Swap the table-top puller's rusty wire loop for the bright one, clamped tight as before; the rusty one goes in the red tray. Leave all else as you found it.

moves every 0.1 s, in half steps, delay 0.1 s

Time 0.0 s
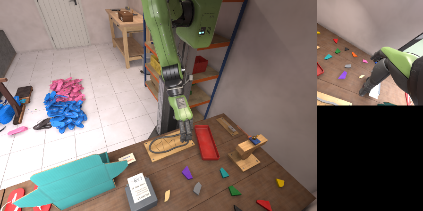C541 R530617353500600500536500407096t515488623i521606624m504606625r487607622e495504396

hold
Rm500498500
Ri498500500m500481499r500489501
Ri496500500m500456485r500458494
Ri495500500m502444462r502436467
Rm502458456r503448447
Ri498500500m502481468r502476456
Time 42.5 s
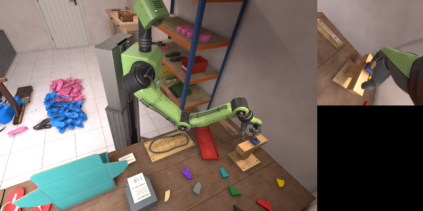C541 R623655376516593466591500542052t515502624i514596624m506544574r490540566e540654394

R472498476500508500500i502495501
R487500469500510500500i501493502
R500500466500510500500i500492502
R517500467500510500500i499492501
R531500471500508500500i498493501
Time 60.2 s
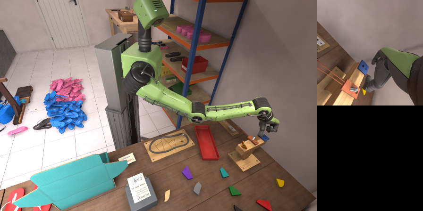C541 R650657379514593466589503546026t516518607i517575607m506544570r490541563e555633391

hold
hold
R500498500
R501498502
hold
hold
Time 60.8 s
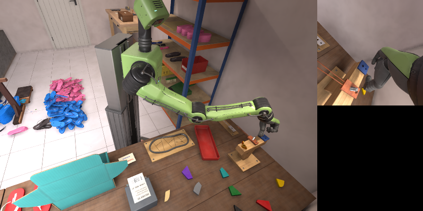C541 R650657379514593466589504546026t516518607i517575607m506544574r490540566e555632391

hold
Rt500500501i499501502
Rt501496508i498507510
Rt502486515i498519516
Rt500476515i499524514
Rt499476509i501518507
Rt500484502i501509501
Rt499493500i501505499
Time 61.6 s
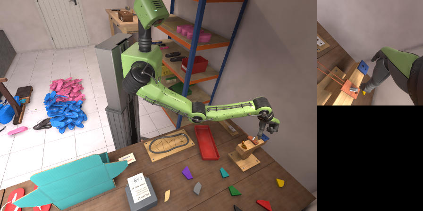C541 R650657379514593466589504546065t516493624i515602625m506544574r490540566e555632391

Rt498497499i500503499
Rt498498499
R497496500t499505501i500495501
R490482498500502500500t500514501i500488501
R480470496502502499500t500515501i500488501
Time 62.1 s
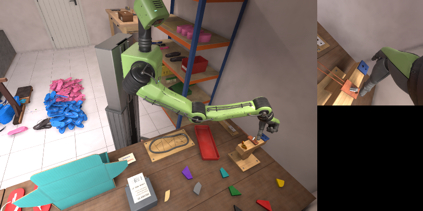C541 R650656379514593466589504546068t515490623i515602625m506544574r490540566e555633391

R471474493502502499500i500487500
R465486493i500487500
R462494493500502500500i500487500
R461500491503504500500t500501498i500488500
R464506491502504499500t500509499i500489500
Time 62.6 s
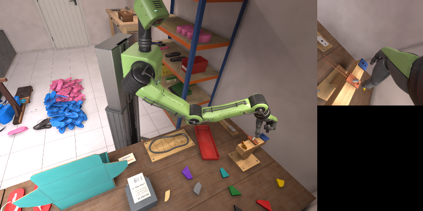C541 R641652377514593467590502544043t515504624i515580625m506544574r490540566e551640391

R468510493502504499500t500512500i500495500
R476516494t500512500i500496500
R486520496t500511500
R493522498t500501500i500495500
R496520498500502500500t501505499i501491498m500500498r500500498
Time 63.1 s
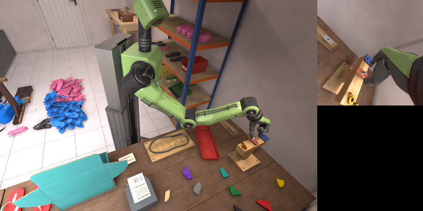C541 R635656376514593467591501542024t515519624i515572625m506544574r490540566e547646392

R499522498t500499500i500499500m500500501r500500501
R500522500t500507499i500497499m500499500r500500499
R500522500500502500500t500502501i499505501m500500502r500500501
R500520500t500504500i500499500m499500500
R500514500t500499501i500504501r500500501
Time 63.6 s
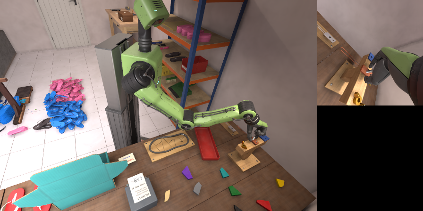C541 R635661376514593467591501541018t515523624i515569625m507543574r490540565e544649392

R500506500500500500500t500499500
hold
Ri499501500
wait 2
Rt500505500i500495500
hold
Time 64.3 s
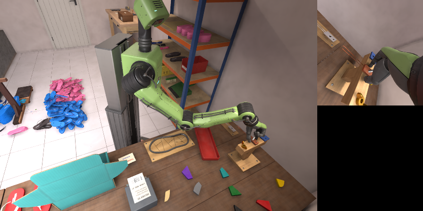C541 R635663376514594467591501541019t515523624i515570626m506544574r490540566e544649392

Rt500505500i500494500
Rt500504500i500494500
Rt500504500i500494500
Rt500504500i500496500
Rt500504499i500495498
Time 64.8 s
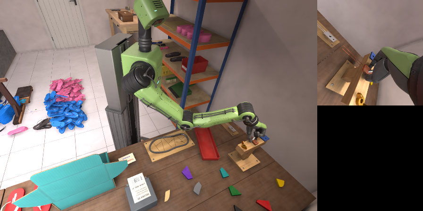C541 R635663376514593467591501541011t515528625i515564626m506543574r490540566e544649392

Rt500509497i501490496m501500498r500500498
Rt501514496i502485495m501500497r500500497
hold
Rt501515496m500500497r500500497
Rm500500497r500500497
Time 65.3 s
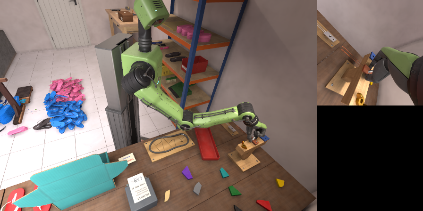C541 R635663376514594467591501541009t515529624i515562625m507544571r490540563e544649392

R500496500m500500497
R500484500m500500497r500500497
R500472500
R500464500m500500497r500501497
R500460500
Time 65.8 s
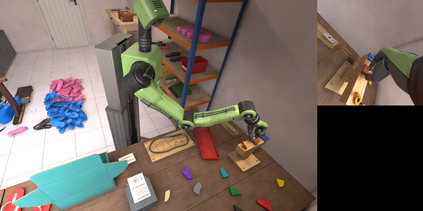C541 R635658376514594467591500541009t515529624i515563625m507544566r490541558e546647392

R497458500m500500497r500501498
R492462494500502500500
R482470481500506500500
R469484466500512500500m500501499r500501499
R450494448501518502500
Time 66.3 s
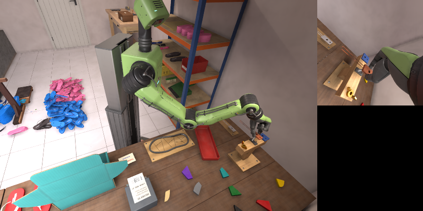C541 R631649372513594467593500537010t515529624i515563625m507544563r490542556e547646389

R436496434500524500500
R428498425500528500500
R425498422500532500500
R424496420500534500500
R424498420500536503500
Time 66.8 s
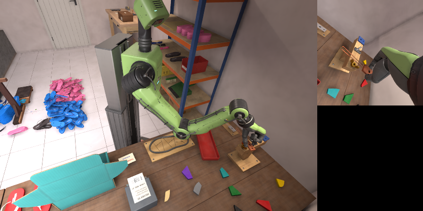C541 R611648353504594465599499511010t515529624i515563625m507545563r490542556e537653377

R425498422500536503500
R432496426498536501500
R444498440500530500500
R458498457500522500500
R476498475498512501500
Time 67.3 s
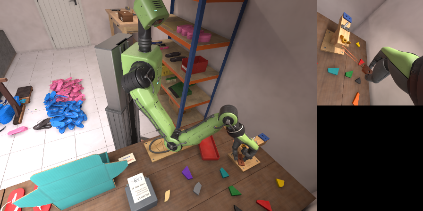C541 R595648336494594466598500482010t515529624i515563625m507545563r490542556e527656363

R491498489
hold
hold
B500500501
R500500500500502500500 B500500507
B500500519
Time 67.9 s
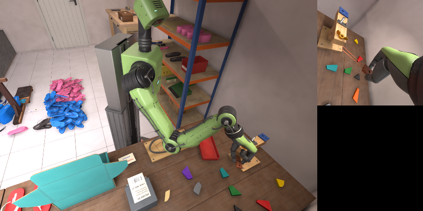C541 R594648335493594465598500481010t515529624i515563625m507545563r490542556e527656362

R501500502500500500500 B500500532
R503500503 B500500543
B500500553
R501500502 B500500562
B500500569
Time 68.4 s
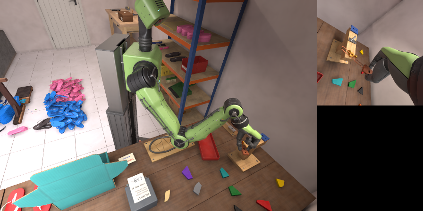C541 R611648357499594465600500497010t515529624i515563625m507545563r490542556e540656372

B500500573
R501498502 B500500576
B500500578
B500500578
B500500575
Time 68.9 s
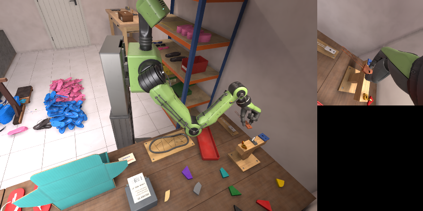C541 R629648399509594466597500526010t515529624i515563625m507545563r490542556e557656393

B500500570
R498500500500500500500 B500500563
B500500554
R500500500 B500500544
B500500533
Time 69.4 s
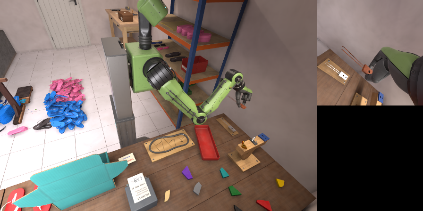C541 R635648434516594469589500546010t515529624i515563625m507545563r490542556e565656412

B500500522
R498500498
hold
R500500498
hold
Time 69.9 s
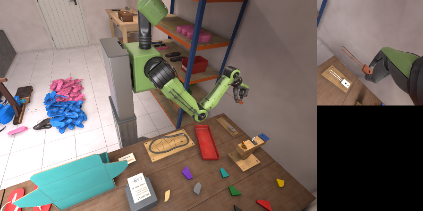C541 R635648440517594469587500550010t515529624i515563625m507545563r490542556e566656416

hold
hold
R490506488504506498500
R478514474506514494500
R461526453506522494500
R447536437506526496500
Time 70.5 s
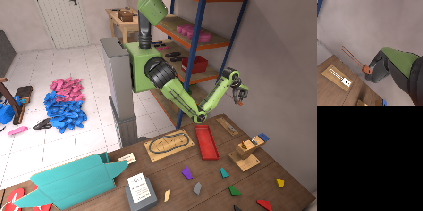C541 R632650436518594471590497544010t515529624i515563625m507545563r490542556e562660409

R441540429502526496500
R441542427500526498500
R439542427498524498500
R439542427494522500500
R439542427492520500500t502515496i502487496r500501500
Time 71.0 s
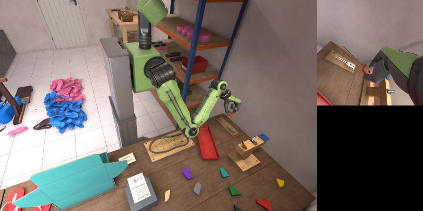C541 R616661417514594468597493521010t515529624i515563625m507545563r490542556e546665384

R441544427492520502500
R441544427490518502500
R441542429488516504500
R441542429488514506500
R441544431486512506500
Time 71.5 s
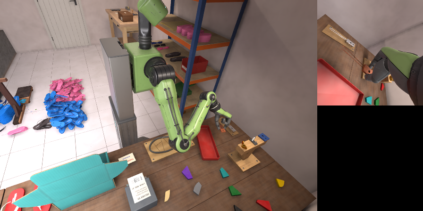C541 R599673397506591458600496506010t515529624i515563625m507545563r490543556e531656358

R445548433488510508500
R449552439492508508500
R463564457502508506500
R478574474512508502500
R490574486518506500500
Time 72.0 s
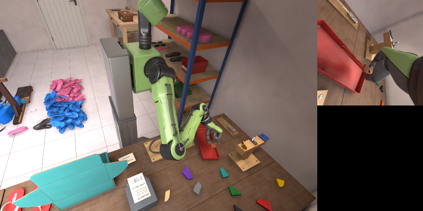C541 R586688381497589454600502497010t515529624i515563625m507545563r490543556e521642342

R496568494518500500500
R498548500514496500500
R500528500508494500500
R500516500504494500500
R500510502502496500500
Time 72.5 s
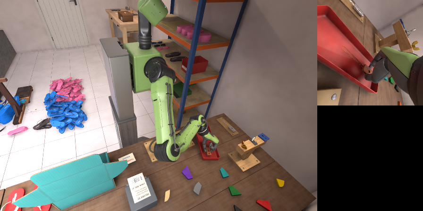C541 R586701380498593464600502499010t515529624i515563625m507545563r490543556e516640340

R500506502502498500500
hold
hold
Rt501511497i502490497
Rt500504499i500497499
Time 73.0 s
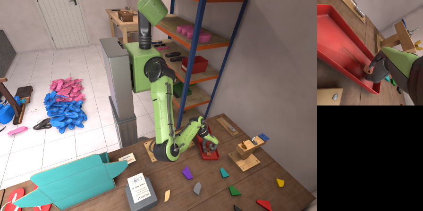C541 R586702380498594465600502500010t515529624i515563625m507545563r490543556e516640340

Rt500499500i500501500
Rt500498500i500502500
Rt500497500i500503500
Rt500496500i500504500
Rt500496500i500507500m500499505r500498504
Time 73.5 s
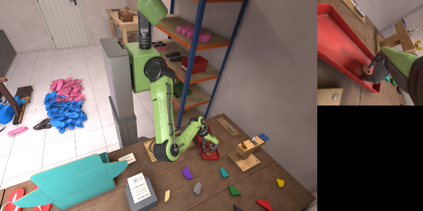C541 R586702380498594465600502500015t515525624i515565625m507545563r490543556e516640340

Rt500498500i500507500m500498507r500497506
Ri500506500m500498508r500498507
Rm499500506r500499506
R500498500m499501504
R500482500494498500500t500502500m500501503r500500503
